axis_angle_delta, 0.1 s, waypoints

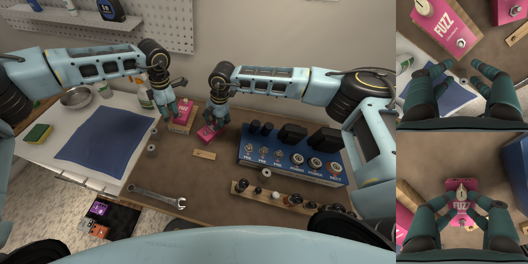R 494 -111 62, 0 0 -100, -78 -63 0, 19, tips 19 -18 132, 19 17 132, -19 16 131, -19 -17 131. L 513 75 121, 0 0 -100, -92 -39 0, 31, tips 19 24 131, 19 -23 131, -19 -24 131, -19 24 131. Base. Camera 126 -6 550, 56 -5 -83, -9 -100 0

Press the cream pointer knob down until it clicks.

right position: 0.0 0.0 0.0; rotation: 0.57 0.82 -0.10 0.4; gripper: 0.3; thumb: 0.0 0.5 -0.2; index: 0.0 -0.7 -0.3; middle: 0.0 -0.4 -0.2; ring: 0.0 0.4 -0.2
left position: 0.1 0.0 -0.1; rotation: 0.17 0.21 -0.96 0.7; gripper: 3.0; thumb: 0.0 0.0 0.0; index: 0.0 0.0 0.0; middle: 0.0 0.0 0.0; ring: 0.0 0.0 0.0
base: 0.0 0.0 0.0
